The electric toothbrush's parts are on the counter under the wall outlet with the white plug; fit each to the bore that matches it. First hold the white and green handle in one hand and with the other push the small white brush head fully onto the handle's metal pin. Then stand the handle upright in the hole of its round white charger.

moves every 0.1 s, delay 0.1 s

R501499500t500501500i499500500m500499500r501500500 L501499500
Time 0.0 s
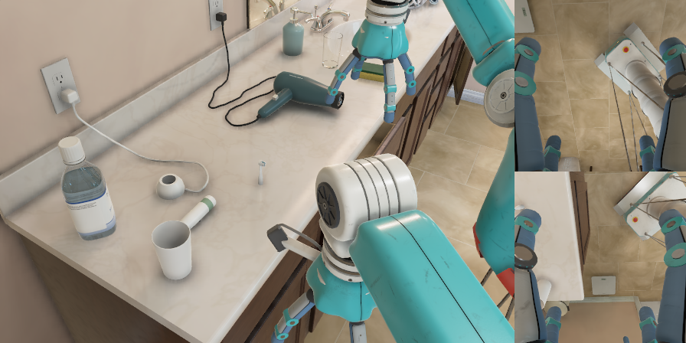C539 R550590410499600499519499402126t500427623i572500623m500572623r428500623e593552467 L526618319499600500481499598126t500573623i573500623m500427623r427500623e555575253

R500502501500499500500t500509500i491500500m500491500r509500500
R499507503500496501500t500512500i488500500m500488500r512500500
R497516506500492503500t500511500i489500500m500489500r511500500
R494526508500488504500t500508499i490500499m500490499r510500499e483548513
R491535510501485505500t500506500i490500500m500490500r510500500e491548512
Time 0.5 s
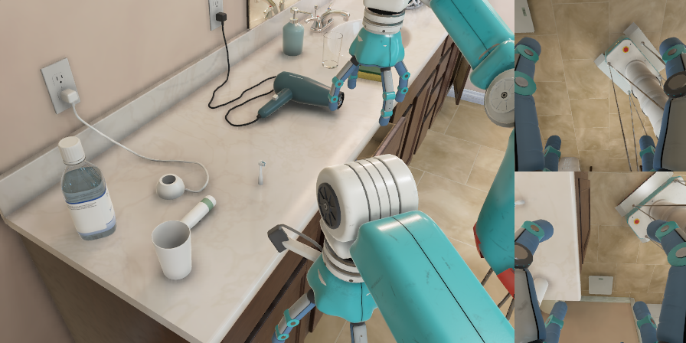C539 R549595412497600499527500404107t500440623i560500624m500560624r440500624e590559469 L526618319499600501481499598126t500573623i573500623m500427623r427500623e555575253

R490539511501483506500t500505500i489500500m500489500r511500500e502541510
R489539511501481506500t500506500i488500500m500488500r512500500e509532508
R486537511501481506500t500507500i489500500m500489500r511500500e510527506
R482534509501481506500t500508500i489500500m500489500r511500500
R478530506501481505500t500508500i489500500m500489500r511500500
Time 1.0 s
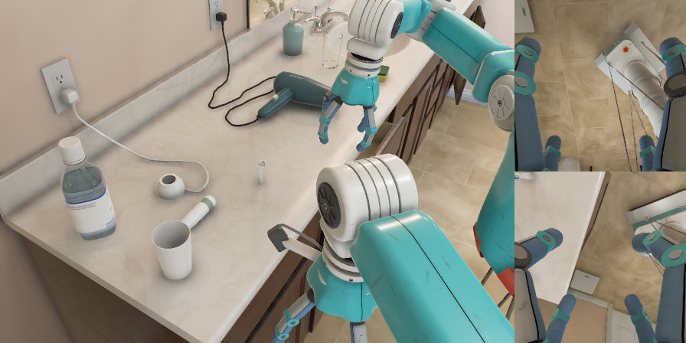C539 R541616418487599498556506418082t500449623i545500623m500545623r455500623e590580474 L526618319499600500481499598126t500573623i573500623m500427623r427500623e555575253

R474527504501481504500t500508500i495500500m500495500r505500500
R470524503501481503500t500508500i495500500m500495500r505500500
R465520502501481503500t500507500i499500500m500499500r501500500e483509496
R461516500501481503500t500508498i484500496m500484496r516500496e476516492
R458512497501481502500t500503500i498500500m500498500r502500500e469524488
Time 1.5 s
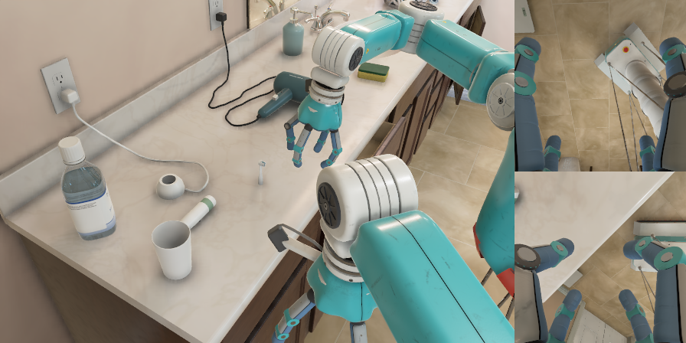C539 R525630419483598495581511442063t500461623i537500623m500537623r463500623e587586473 L526618319499600500481499598126t500573623i573500623m500427623r427500623e555575253

R454508496501481501500t500508498i489500497m500489497r511500497
R451506494501481501500t500502501i505500501m500505501r495500501
R447503493502480501500
R446502492502480501500
R446501492502481500500
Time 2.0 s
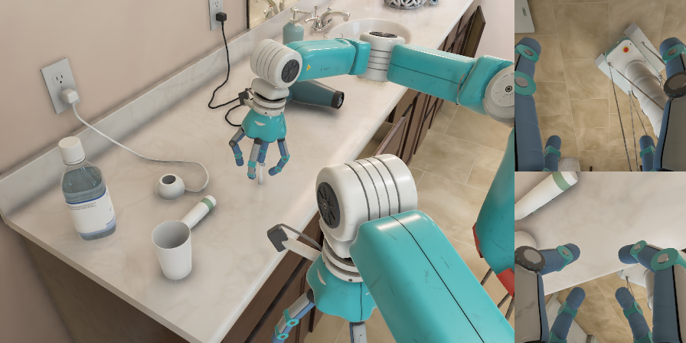C539 R498634416484598491596513475053t500466623i532500623m500532623r468500623e567598464 L526618319499600500481499598126t500573623i573500623m500427623r427500623e555575253

R445501492502481500500
R445500492502481501500
R448500492502482501500
R452501493502483501500
R462500494501487501500
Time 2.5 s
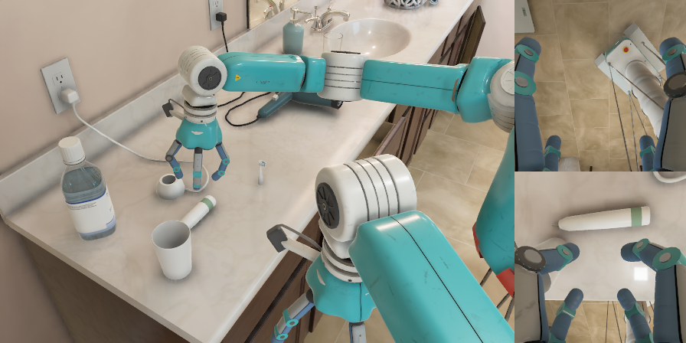C539 R470635411489599490599512510055t500466623i534500623m500534623r466500623e545599443 L526618319499600500481499598126t500573623i573500623m500427623r427500623e555575253

R475499496501491501500
R487499499501495501500
hold
hold
hold
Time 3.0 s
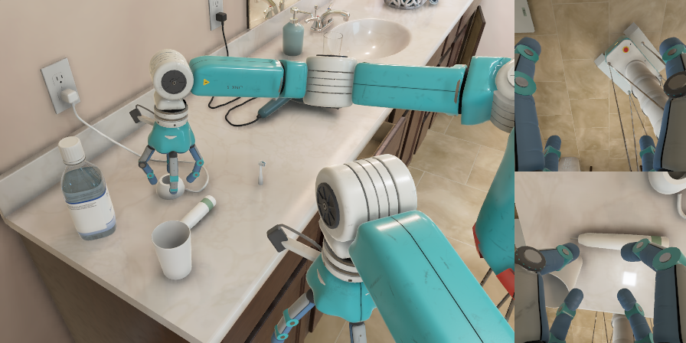C539 R460635409490599490597512522055t500466623i534500623m500534623r466500623e536594429 L526618319499600500481499598126t500573623i573500623m500427623r427500623e555575253

hold
hold
R501497501
hold
hold
hold
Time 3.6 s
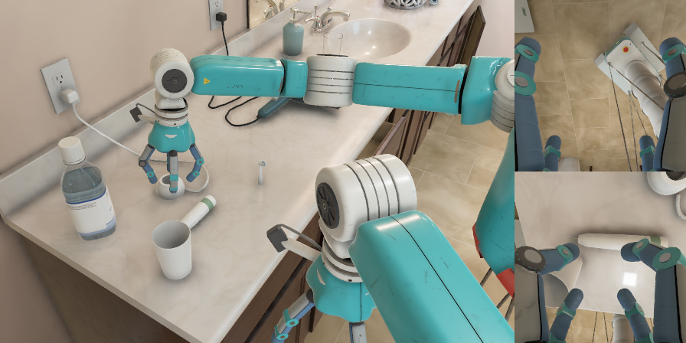C539 R460635409489599490597513522055t500466623i534500623m500534623r466500623e536594430 L526618319500600500481499598126t500573623i573500623m500427623r427500623e555575253

R503505498501500498500
R504513497502501496500
R504526495502501496500
R504536495502501496500
R504542497502500497500
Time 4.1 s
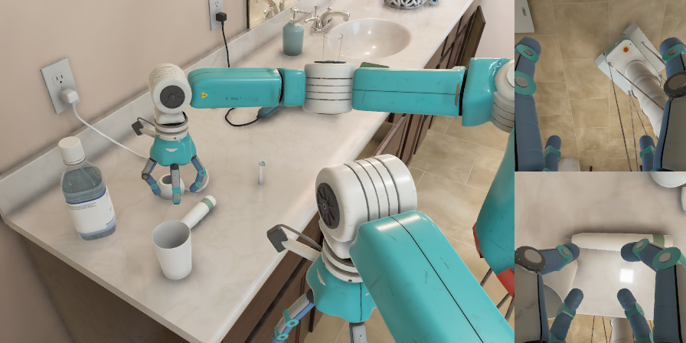C539 R461643408494600492597507522055t500466623i534500623m500534623r466500623e536596428 L526618319500600500481499598126t500573623i573500623m500427623r427500623e555575253

R502541499
R501534500500500500500
R501527500
R501520500
R501514500
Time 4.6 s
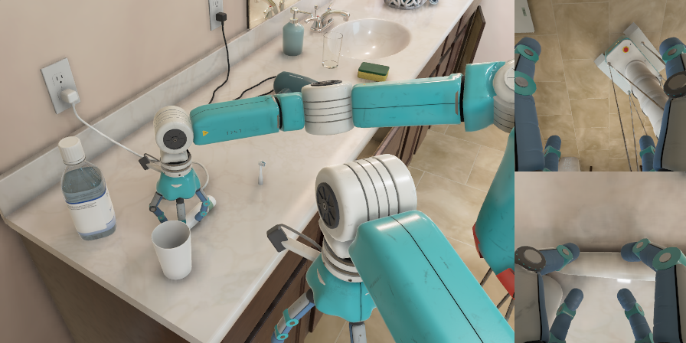C539 R462662407497600494598505522055t500466623i534500623m500534623r466500623e536604423 L526618319500600500481499598126t500573623i573500623m500427623r427500623e555575253

R501507500
hold
hold
hold
R499499500t500505500i496500500m500496500r504500500 L500498501502500501500t500492500i491500500m500509500r509500500
R498500499 L499497503505501502500t500488500i488500500m500512500r512500500
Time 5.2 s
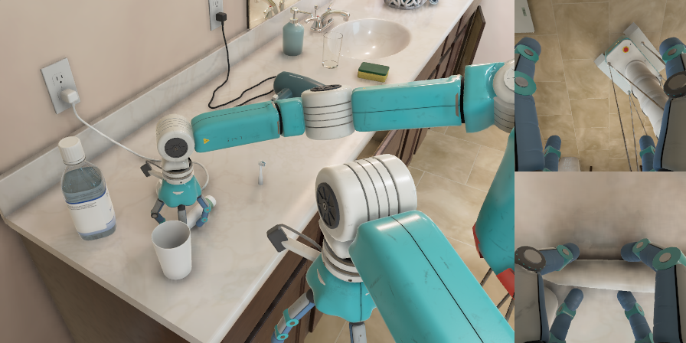C539 R462666407496600494598505522055t500466623i534500623m500534623r466500623e536606422 L526618319500600500481499598126t500573623i573500623m500427623r427500623e555575253

Rt500505500i496500500m500496500r504500500 L498496505510501503500t500489500i489500500m500511500r511500500
Rt500505500i496500500m500496500r504500500 L497495507514502503500t500491499i490500499m500510499r510500499
Rt500505500i496500500m500496500r504500500 L497494508516502504500t500494500i489500500m500511500r511500500
Rt500505500i496500500m500496500r504500500 L496494509518502505500t500495500i489500500m500511500r511500500
Rt500505500i496500500m500496500r504500500 L496494510519503505500t500495500i488500500m500512500r512500500
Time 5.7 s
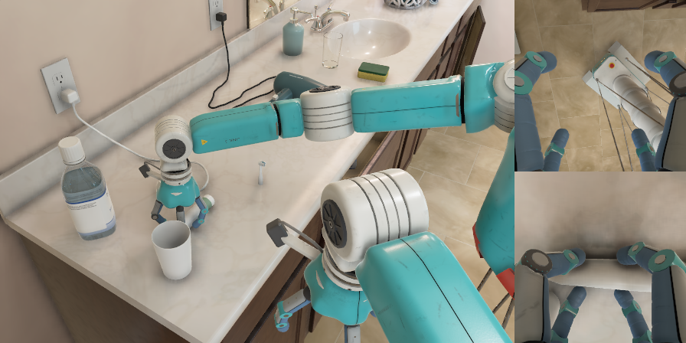C539 R461666407496600494598505522042t500473623i529500623m500529623r471500623e535606420 L524616322494598520484480597100t500558623i556500623m500444623r444500623e556579247

Rt500505500i496500500m500501500r504500500 L495494510519503505500t500494500i488500500m500512500r512500500
Rt500501500i496500500r504500500 L496494510519503505500t500492500i488500500m500512500r512500500
Rt500502499i499500500m500498500r501500500 L496495510519502505500t500491500i494500500m500506500r506500500
Rt500513494i483500493m500479492r518500493 L495495510518502505500t500491500i495500500m500505500r505500500
R501498500t500525486i468500481m500464480r533500481 L495494510518502505500t500492500i496500500m500504500r504500500
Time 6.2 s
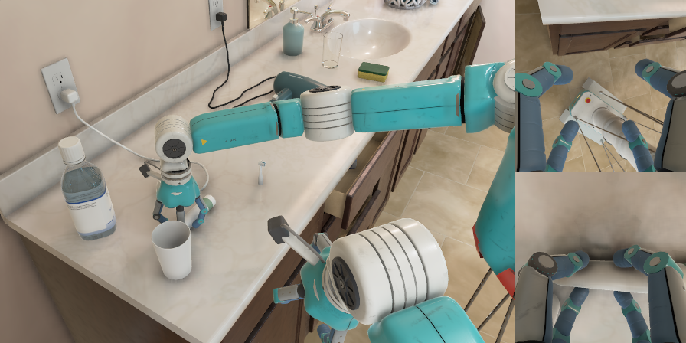C539 R461666407496600494598505522039t500476624i525500623m500529623r474500623e535606420 L521614328487584552492446584075t500548623i541500623m500459623r459500623e558589238

R501493500t500531480i460500471m500458470r540500470 L495494510519503505500t500500499i497500500m500503500r503500500
R501485500i462500472 L495495509519503505500t500492499i485500497m500515497r515500497
R501473501t500528481i463500473r540500470 L496495510519502506500t500497500i499500500m500501500r501500500
R501464501t500527482 L496495511519501506500t500495500
R501456501m500461471 L496495511518500506500
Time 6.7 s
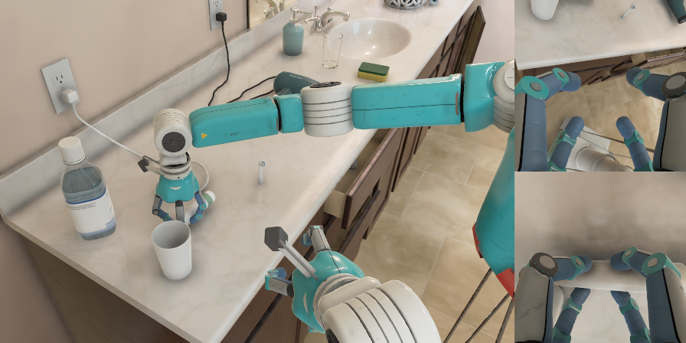C539 R461661407496600494598505521031t500480622i522500622m500524622r476500623e535604422 L517611334483560578502421561056t500539623i531500622m500469622r469500622e562603234

R501451500e498483505 L496495511518499507500
R501447499500501500500 L496495511518497508500
R503447497499503501500 L496494511517495508500
R505455495497509502500 L496494511517494508500
R509468492495515502500 L497495511516493508500
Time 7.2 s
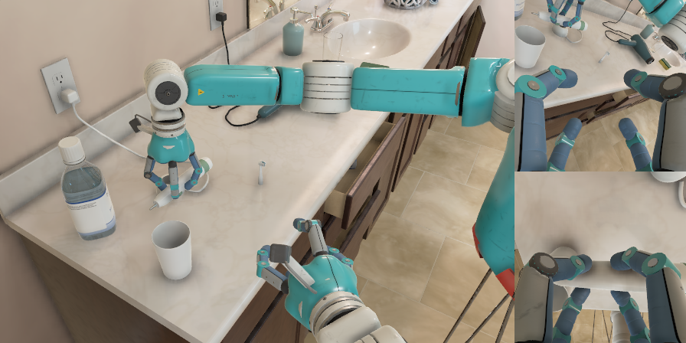C539 R461635406495600493598506519031t500480622i522500622m500524622r476500623e535594426 L514608340474529592513406533060t500537623i537500623m500463623r463500623e567618236

R510477490495517503500 L497496511515491509500
R511481489495518504500 L496495510514489509500
R511484489494517503500 L497495510513489508500
R510484490494517503500t500527483m499461471r540501469 L497495510513488508500
R510484490494518503500 L497495510513487508500
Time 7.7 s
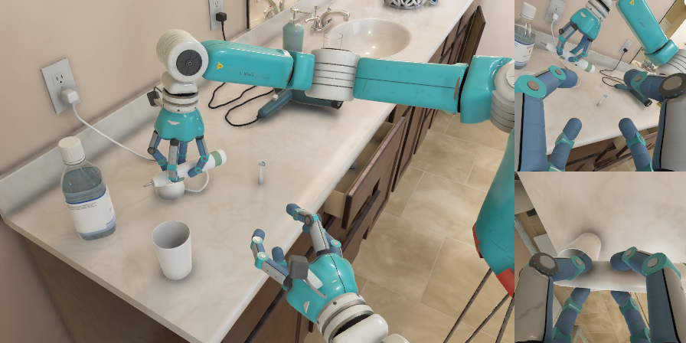C539 R466623401486598487599512489031t500480622i522500622m500524622r476500623e538593434 L511605345456498590524404510060t500537623i537500623m500463623r463500623e574633243

R511484489495518504500 L497495510513487508500
R511484489495517504500 L497495509512489508500
R510484490494517503500i464501473m499461471r540501468 L497497508510490507500
R510484489494518503500i464501473m499461471r540501468e504506504 L498497506508492505500
R510484488494518504500i464501473m499461471r540501468 L499498505505495503500
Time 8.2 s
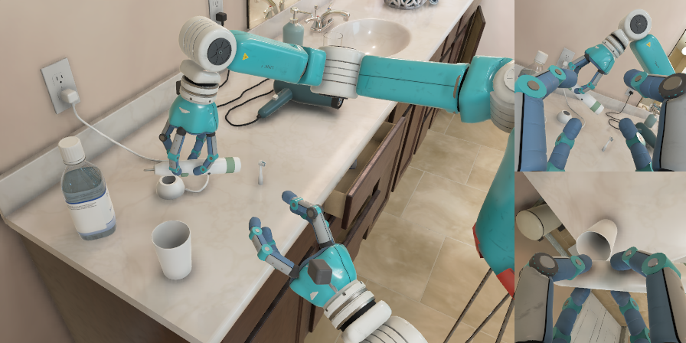C539 R471616396475595483589516457031t500480622i522500622m500524622r476500623e542595439 L508603350441472576538407495060t500537623i537500623m500463623r463500623e586647262

R511484488494517503500i464501473m499461471r540501468
R510484489495517503500i464501473m498461471r540501468 L501499500
R510484489495518503500i464501473m498461471r540501468
R510484489494517503500i464501473m498461471r540501468
R510484489494517503500i464501473m498461471r540501468
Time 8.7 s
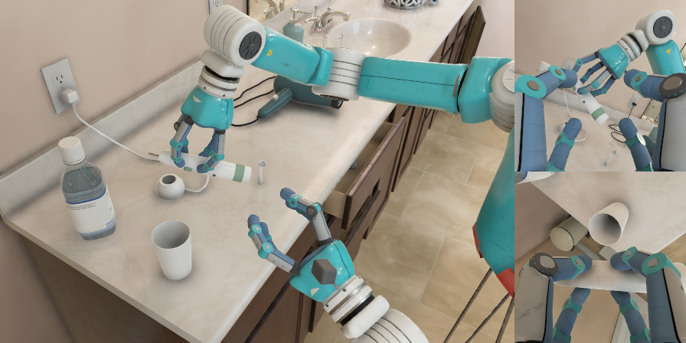C539 R475608390463591484568515429031t500480622i522500622m500524622r476500623e543596440 L508603351438467572540409493060t500537623i537500623m500463623r463500623e589649266

R510484489494518503500t500526483i464501473m498461471r540501468e499494500
R511484488494518504500i464501473m498461471r540501467e499490501
R511483489495517504500i464501474m498461472r540501468e499485502
R510484489495517503500i464501474m498461472r540501468e499482502
R510484489494518503500i464501474m498461472r540501468e499482501
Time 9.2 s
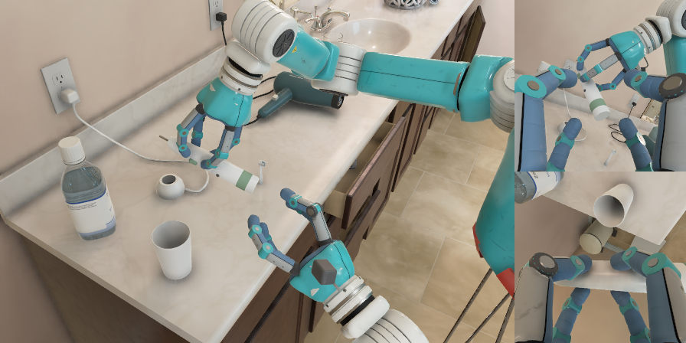C539 R480600384452587488541511409031t500480622i522500622m500524622r476500623e542593440 L508603351438468572540409493060t500537623i537500623m500463623r463500623e589649266

R510485489494517503500i464501473m498461471r540501467e497484497
R510485489495517503500i464501473m498461471r540501467e496489495
R509487490495515503500i464501473m498461471r540501467 Le502502502
R507488492496512502500i464501473m498461471r540501467
R506491494497510502500t499526484i464501474m498461471r540501467e496495494
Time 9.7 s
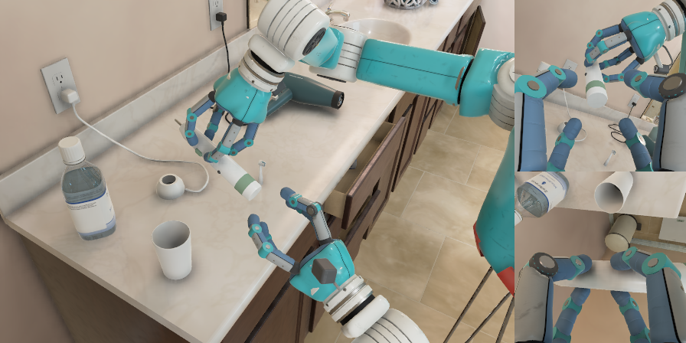C539 R485593378444583496511503401031t500480622i522500622m500524622r476500623e540585438 L508603351438467572540409493060t500537623i537500623m500463623r463500623e589648266

R505491495497508502500i464501474m497461471r540501467e498491497
Ri464501474m497461471r540501467e499494498
Ri464501474m497461471r540501467
Ri464501474m497461471r540501467
R501498500i464501474m497461471r540501467
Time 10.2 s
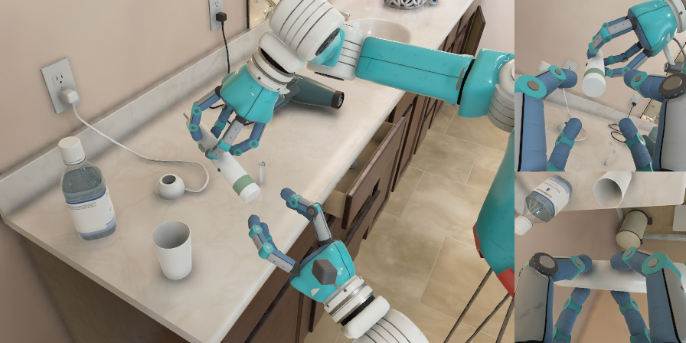C539 R486590376442582500499499400031t500480622i522500622m500524622r476500623e539583436 L508603351438468572540409493060t500537623i537500623m500463623r463500623e589649267

Ri464501474m497461471r540501467
Ri464501474m497461471r540501466
Ri464502474m497461471r541501466 L502497500
Rt499526484i464502474m497461471r541501466
Ri464502474m497461471r541501466
Ri464502474m497461471r541501466
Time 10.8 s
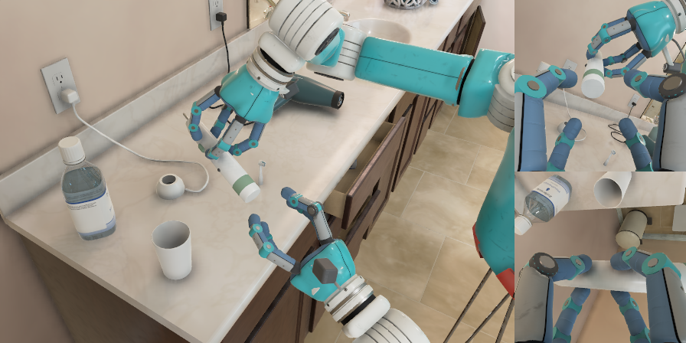C539 R486590376442582500499499400031t500480622i522500622m500524622r476500623e539583436 L508603351438468572540409493060t500537623i537500623m500463623r463500623e589649267

Ri464502474m497461471r541501466
Ri464502475m497461471r541501466 L501498501
R502498499t499525485i464502475m497460471r541501466 L500499501501500501500t500496501i495500500m500505500r505500500
R503499498t499525485i464502475m497460471r541501466 L497500502
R505501495t499525485i464502475m497460471r541501466 L494500504501499501500t500496500i495500500m500505500r505500500
R507502493i464502475m497461471r541501466 L491500506501499501500t500494500i495500500m500505500r505500500
R508502492i464502475m497461471r541501465 L491498509501500501500t500494500i495500500m500505500r505500500
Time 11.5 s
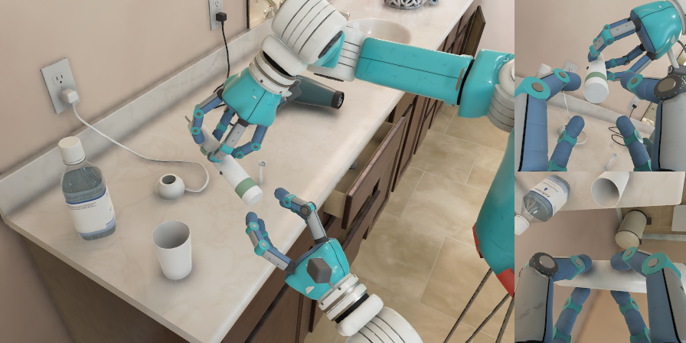C539 R487591375442582500499499400031t500480622i522500622m500524622r476500623e539583436 L506603352438466571541409492052t500533623i532500623m500468623r468500623e588648267

R508502492t499525485i464502475m497461471r541501465 L492497509t500495500i495500500m500505500r505500500
R508502492t499525485i464502475m497461471r541501465 L493495509t500495500i495500500m500505500r505500500
R509502492t499525485i464502475m497460471r541501465e499496498 L494494509t500494500i495500500m500505500r505500500
R508502493t499525485i464502475m497460471r541501465e500494500 L495494508i495500500m500505500r505500500
R506501494t499525485i464502475m497460471r541501465e500493500 L496496505t500495500i495500500m500505500r505500500
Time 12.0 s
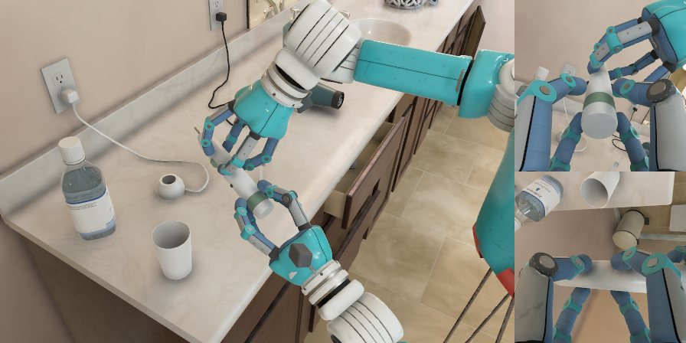C539 R491593370442581500499499400031t500480622i522500622m500524622r476500623e538583434 L501601356439465571542410491036t500525623i525500623m500475623r475500623e583644270

R504500496t499525485i464502475m497460470r541501464e500494499 L497497503t500494500i495500500m500505500r505500500
Rt499525485i464502475m497460470r541501464 Li495500500m500505500r505500500
Rt499525485i464502475m497460470r541501464 L501498501t500494500i494500500m500506500r506500500
Rt499525485i465502475m497460470r541501464 Lt500494500i494500500m500501500r501500500
Rt499525485i465502475m497460470r541501464 Lt500499499i494500499
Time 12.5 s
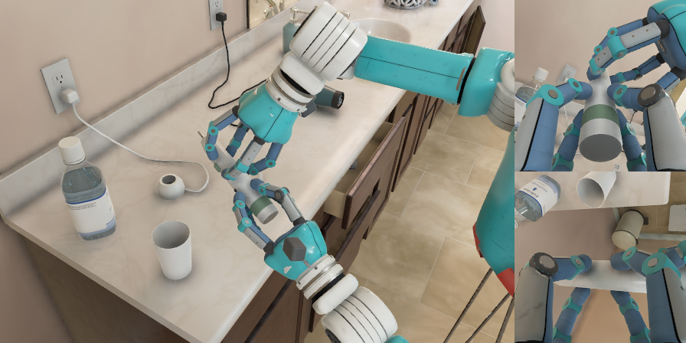C539 R492593369442581500499499400031t500480622i522500622m500524622r476500623e538581434 L500601358439465571542410491025t500518624i519500624m500480624r480500624e581642271

Rt499525485i465502475m497460470r541501464 Lt500493496i490500495m500512495r512500495
Rt499525485i465502475m497460470r541501464 Lt500481489i475500484m500530483r529500483
Rt499525485i465502475m497460470r541501464 Lt500477486i469500478m500535477r534500477
Rt499525485i465502475m497460470r541501464 Li470500479
Rt500513494i480501490m498477488r525501486 Lr533500477
R502498500t500500501i499500500m500499500r501500500 Lt500478486i470500478m500534476
Rt500499500i501500500m500501500r498500500 Lt500478485m500535475r534500475
Rt500498500i502500500m500502500r497500500 Lt500476484i468500475m500537473r536500473
R503496500t500497499i503500499m500502499r497500499 Lt500475482i466500473m499538470r538500470
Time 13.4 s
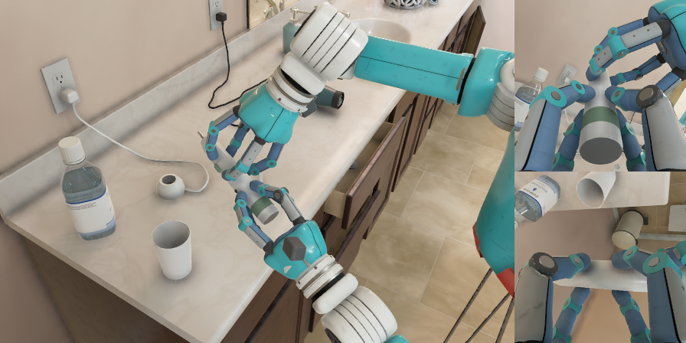C539 R492593369442581500499499400035t500478623i524500622m500526623r475500623e538581434 L500601358439465571542410491021t500515622i516500622m500481623r481500623e581642271

R506491500t500491500i507500500m500506500r493500500 Lm499539469
R513484505500499499500t500490500i509500500m500507500r493500500e505482506 Lt500474482i465499472m499540468r539500469
R521478512501496498500t500493501i506500501m500504501r495500501e514468518 Li465499471m499540467r539499468
R521486525503492496500e522475529 Lt500474481i464499470m499541466r540499467
R514504539504488493500e530492539 Lt500473480i464499469m499541465r540499466
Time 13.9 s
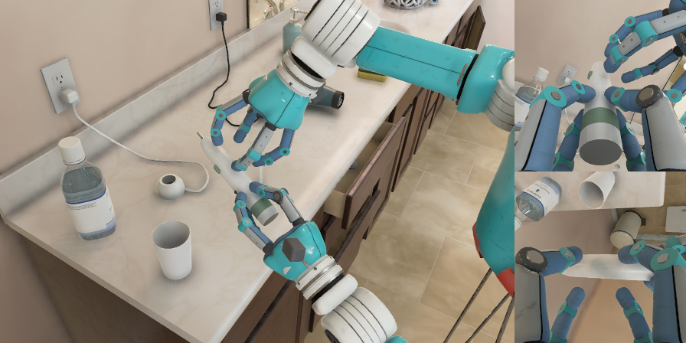C539 R497588371443582499502500400051t500468623i532500622m500533623r468500623e540574438 L500601357439465571542410491020t500515622i515500622m500481623r481500623e581642271

R507520548504486491500e536506544 Li463499469m499541465r541499465
R503526550505485491500 Li463499469m499541465r541499465
R503527549505484491500
R503526548505484492500 Li464499469m499542464r541499465
R502525548505485492500 Li464499469m499542464r541499465
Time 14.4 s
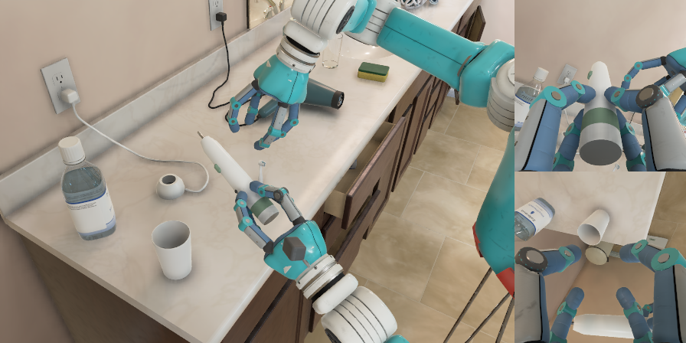C539 R501598395457590493527505404051t500468623i533500623m500533623r467500623e559574458 L500601358439465571542410491020t500515622i515500622m500481623r481500623e581642271

R502526549505485492500 Li464499469m499542464r541499465
R502526548505485491500 Li464499469m499541464r541499465
R502526548506485491500 Li464499469m499542464r541499465
R502527546506484492500 Li464499469m499542464r541499465
R502530545505484491500 Li464499470m498541465r541499465
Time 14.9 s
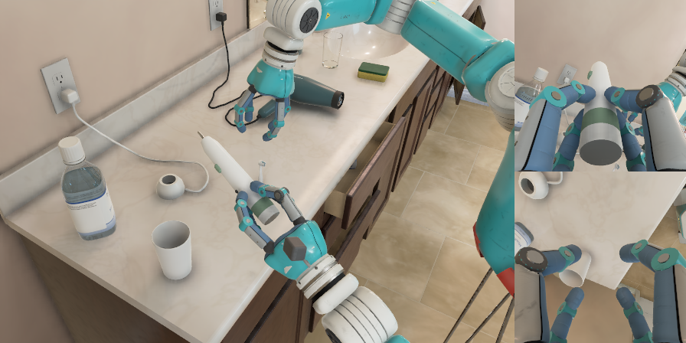C539 R502612421474596492554507416051t500468623i533500623m500533623r467500623e574572468 L500601358439465571542410491020t500515622i515500622m500481623r481500623e581642271

R502534540505484491500 Li464499470m498541465r541499465
R501537534506483491500 Li464499470m498541465r541499465
R501538528506484492500 Li464498469m498542464r541499464
R501537523505485492500 Li464498469m498542464r541498464
R501530518504488493500 Lt499473481i464498470m498541465r541498465
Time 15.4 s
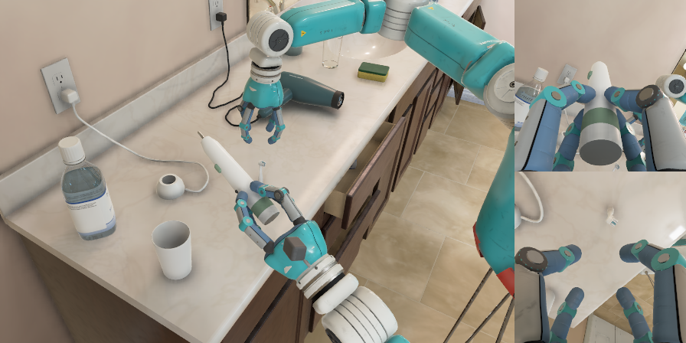C539 R503632441492600496577503436051t500468623i533500623m500533623r467500623e576577469 L500601358439465571542410491020t500515622i515500622m500481623r481500623e581642271

R501520512503492495500 Lt499473481i464498470m498541465r541498465
R501510506502496498500 Lt499473481i464498470m498541465r541498465
Lt499473481i464498470m498542464r541498465
Lt499473481i464498470m498542464r541498465
Lt499473481i464498470m498541464r541498464
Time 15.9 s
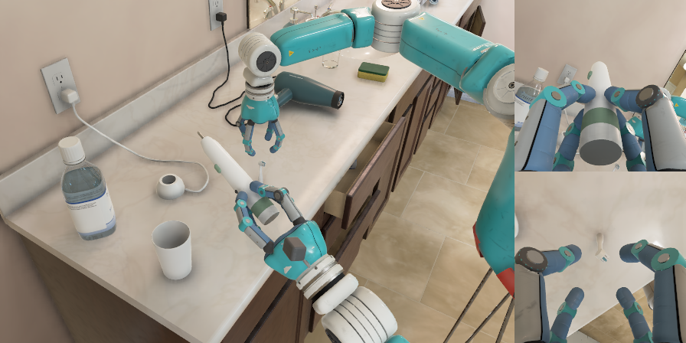C539 R503642447501600500585500447051t500468623i533500623m500533623r467500623e573582468 L500601358439465571542410491020t500515622i515500622m500481623r481500623e581642271

Lt499473481i464498470m498541464r541498464
Lt499473481i464498470m498541464r541498464
R501499500t500504500i496500500m500496500r504500500 Lt499473481i464498470m498541465r541498464
R501503501t500505499i494500499m500493498r507500498 Lt499473481i464498470m498541465r541498464
R501509501t500515495i479500493m500478492r522500492 Lt499474481i464498470m498541465r541498464
R500516501t500503499i496500499m500495498r506500498 Lt499474481i464498470m498541464r541498463
R500521501t500497501i503500501m500504501r497500501 Lt499474481i464498470m498541464r541498463
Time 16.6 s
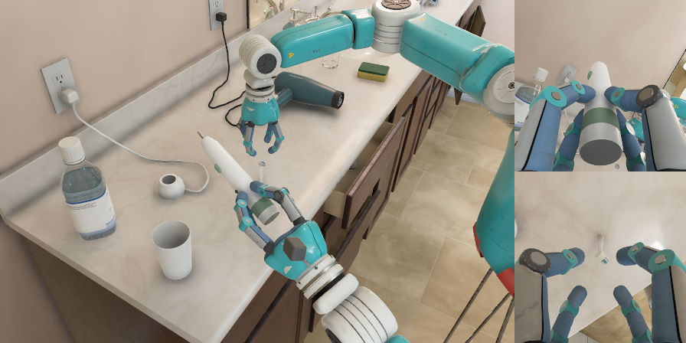C539 R503644447500600500585500447038t500474622i526500622m500525622r474500622e573583468 L500601358439465571542410491020t500515622i515500622m500481623r481500623e581642271

R501521501t500493503m500510504r490500504 Lt499474481i464498470m498541464r541498463
R501519500 Lt499474481i464498470m498541464r541498464
R501519500 Lt499474481i464498470m497541464r541498464
R501518500i501500501 Lt499474481i464498470m497541464r541498464
R501515500 Lt499474481i464498471m497541464r541498464
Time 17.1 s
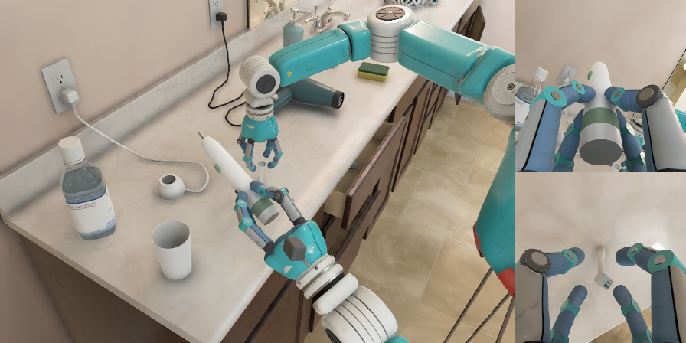C539 R503655447500600500585500447043t500471623i528500622m500528623r472500623e572588467 L500601358439465571542410491020t500515622i515500622m500481623r482500623e581642271

R501511500 Lt499474481i464498471m497541464r541498464
R501506500 Lt499474481i464498471m497541464r541498464
Lt499474482i464497471m497541464r541498464
Lt499474482i465497471m497541464r541498464
R501498500 Lt499474482i465497471m497541464r541498464
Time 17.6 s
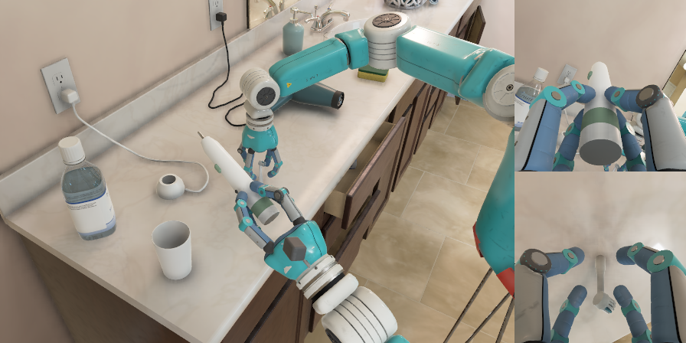C539 R503661447500600500585500447044t500471623i529500623m500528623r471500623e571591467 L500601358439465571542410491020t500515622i515500622m500481623r482500623e581642271

Rt500505500i495500500m500496500r504500500 Lt499474482i465497471m497541464r541498464
Rt500506500m500495500r505500500 Lt499474482i465497471m497541464r541498464
R501498500i494500500m500495500r505500500 Lt499474482i465497472m497541464r541498464
Rt500506500i494500500m500495500r505500500 Lt499474482i465497472m497541464r541498464
R501499500t500506500i494500500m500495500r505500500 Lt499474482i465497472m497541464r541498464
Rt500506500i494500500m500495500r505500500 Lt499474482i465497472m497541464r541498464
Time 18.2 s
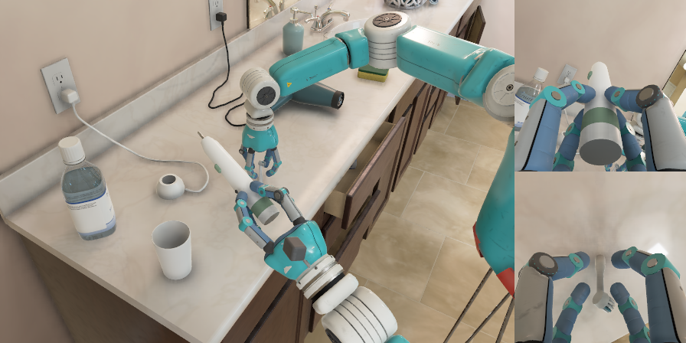C539 R503661447500600500585500447031t500479623i522500623m500523623r477500623e571590467 L500601358439465571542410491020t500515622i515500622m500481623r482500623e581642271

Rt500506500i494500500m500495500r505500500 Lt499474482i465497472m497541464r541498464
Rt500506500i494500500m500495500r505500500 Lt499474482i465497472m497541464r541498463
Rt500506500i494500500m500495500r505500500 Lt499474482i465497472m497541464r541497463
Rt500506500i494500500m500495500r506500500 Lt499474482i465497472m497541464r541497464
Rt500506500i494500500m500495500r506500500 Lt499474482i465497472m497541464r541497464
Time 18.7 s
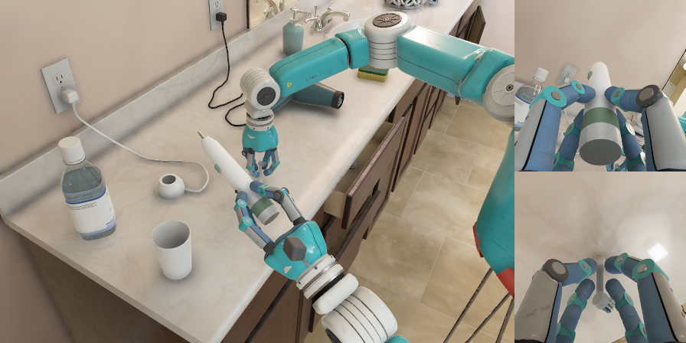C539 R503661447500600500585500447015t500488624i514500624m500516623r484500623e571590467 L500601358439465571542410491020t500515622i515500622m500481623r482500623e581642271

Rt500506500i494500500m500494500r506500500 Lt499474482i465497472m497541463r541497463
Rt500506500i493500500m500494500r506500500 Lt499475482i465497472m497541463r541497463
Rt500505499i493500499m500494499r506500499 Lt499475483i465497473m497541464r541497464
R501497500t500502499i493500499m500499499 L502498501t499475483i465497473m497541464r541497464
R501493501t500513492i481500488m500482489r517500489 L504497502501502500500t499475483i465497473m497541464r541497464
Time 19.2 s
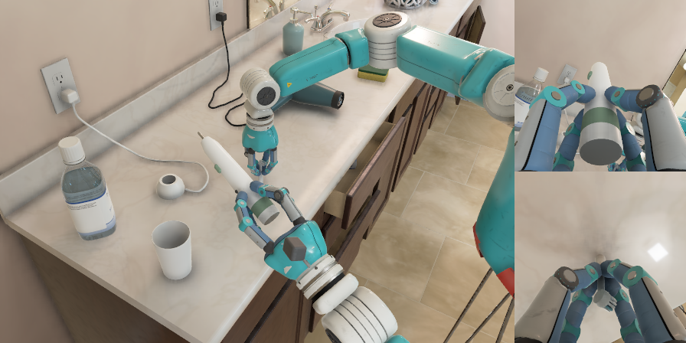C539 R503661447500600500585500447004t500494624i508500625m500511624r490500624e571590467 L500601358439465571542410491020t500515622i515500622m500481623r482500623e581642271

R501485500t500523482i468500472m500468474r531500474 L507495503502505501500t499475483i465497473m497541464r541497464
R502472499499499501500t500529474i463500458m500460460r539500460 L513492504503509501500t499475483i465497473m497541464r541497464
R503461499498498501500t500523481i468500469m500464469r532500473 L517490506503512501500t499475483i465497473m497541464r541497464
R507453496495495503500t500519485i472500475m500467474r526500480 L522488509504515501500t499475483i465497473m497541464r541497464
R512449494493493504500t500519486m500468474 L524487510504517502500t499475483i466497473m497541464r541497464
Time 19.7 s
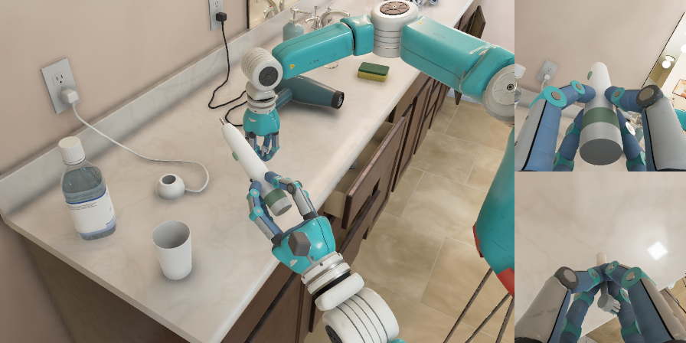C539 R504648447499600498586500449000t500497621i505500623m500511624r494500621e573585468 L506598361450461577541411481020t500515622i515500622m500481623r482500623e576637264

R516449492490491506500m500467473r525501481 L524487509505518502500t499475483i466497473m497541464r541497464e473461480
R518450490488489507500i470500474m501467473r525501480 L523487509505518501500t499475483i466497473m497541464r541497463e477462489
R519451490488489507500t500520485m501468474r527500478 L524487510504518501500t499475483i466497473m497541464r541497463e481465496
R519452490488489507500t500522482i467500469m501465469r529500474 L524486511504518502500t499475483i466497473m497541464r541497463
R519453490487488507500t500524480i465500466m501463466r530500472 L524486511505518502500t499475483i466496473m496541464r541497464
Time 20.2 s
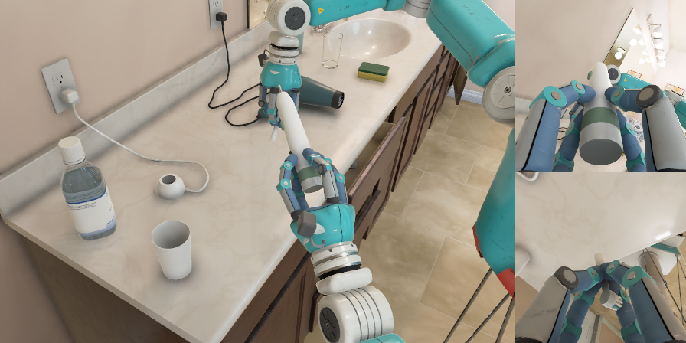C539 R512622442489597478594502465001t500497622i506500623m500511624r494500621e587564470 L519591366479453586534414461020t500515622i515500622m500481623r482500623e563618255

R519451490487488508500t500525479i464500464m501462464r532500470 L524486511505518502500t499475483i466496473m496541464r541497464
R519451490487489508500t500527476i462500460m501460461r535500465 L523487510504517501500t499475483i466496473m496541463r541497463
R518451489487489507500m501460461 L520488509504515501500t499475483i466496473m496541463r541497463
R518453490487488507500t500525478i464500464m501462464r533500468 L514491506503510501500t499475483i466496473m496541463r541497463
R518453491487488507500t500520485i470500474m501468474r527500478 L509494504502506501500t499475483i466496473m496541463r541497463
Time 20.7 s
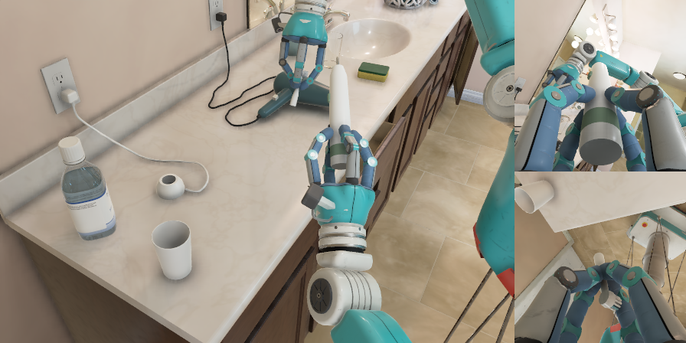C539 R522596436483587453598510484000t500497622i506500623m500510623r494500621e602545465 L531585371506446584522419446020t500515622i515500622m500481623r482500623e558605261

R518451490487488507500m501468475 Lt499475483i466496473m496541463r541497463
R519452489488489507500m501468475 L502498501500501500500t499475484i466496474m496541464r541497464
R518452489488489508500m501468475 Lt499475484i466496474m496541464r541497464
R518452490487488508500m501468475 Lt499475483i466496473m496541463r541497463
R518453490487488507500m501468475 Lt499475483i466496474m496541463r541497463
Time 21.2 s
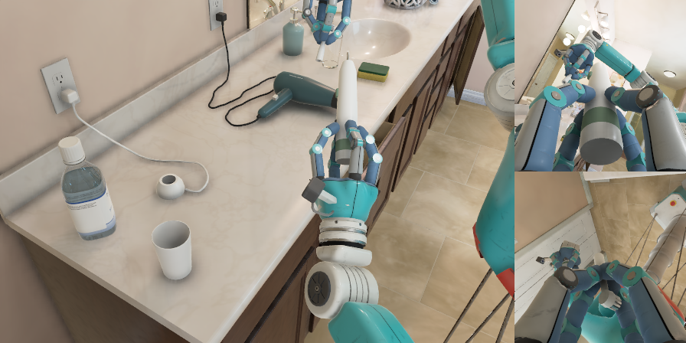C539 R532570430484571431597523502001t500496622i506500623m500511623r494500622e611542463 L533584372510445583520419444020t500515622i515500622m500481623r482500623e557603262

R517455488488489507500t500522483i469500472m501467472r529500476 Lt499475483i466496474m496541463r541497463
R514465482489490506500t500520485i470500475m501468475r527500478 Lt499475483i466496474m496541464r541497464
R510480476491492505500m501468475 Lt499475483i466496474m496541463r541497463
R505497474m501468475 Lt499475483i466496474m496541463r541497463
R501508475m501468475 Lt499475483i466496474m496541463r541497463
